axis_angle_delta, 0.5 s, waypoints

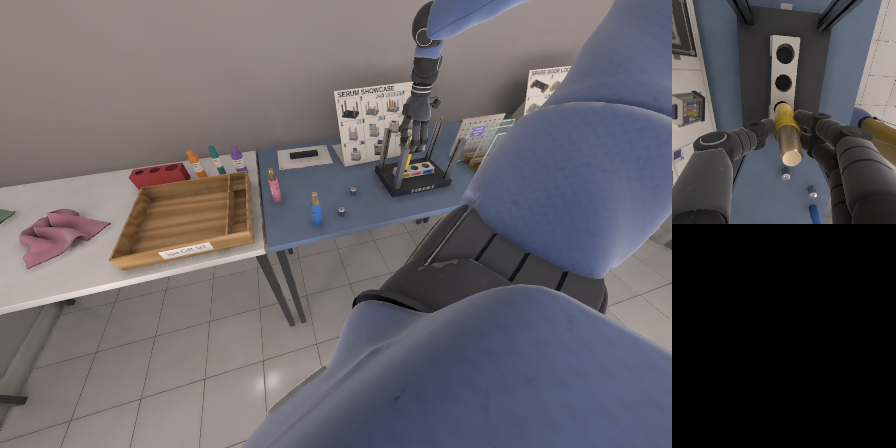R 438 -810 153, -5 3 -100, -86 51 6, 20, tips 0 -21 176, 15 21 178, -15 21 177. Base. Head -47 48. Camera 107 -66 593, 45 -48 -75, -73 -69 0

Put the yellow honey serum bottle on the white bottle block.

position: 0.1 -0.1 -0.8; gripper: 0.5; thumb: 0.0 2.0 -0.8; index: 0.0 -1.5 -0.6; middle: 0.0 -1.6 -0.6
base: 0.0 0.1 0.0
